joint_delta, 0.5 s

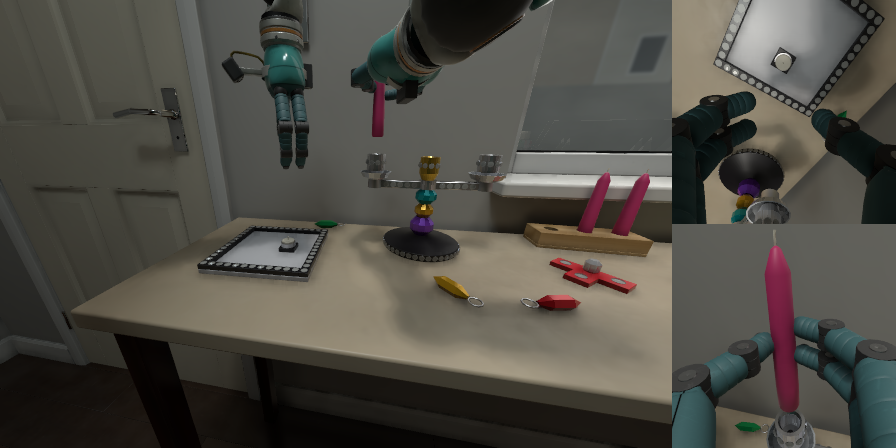R joints 133 45 -110 117 6 -77 -148, 627 19 281, 96 26 -7, 26 -97 0, 12, tips 0 -15 145, 12 14 147, -12 14 146. L joints 134 58 -106 85 -65 77 78, 570 161 174, 0 0 -100, 87 50 0, 41, tips 0 29 146, 12 -28 146, -12 -28 147. Torso joints 395. Base. Head 10 20. Camera 189 16 201, 93 16 -34, 17 -98 0

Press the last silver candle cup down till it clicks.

R479493497492493505511488t500519491i500484492m500485494 L500500500500500500500501t500500500i500499500m500500500
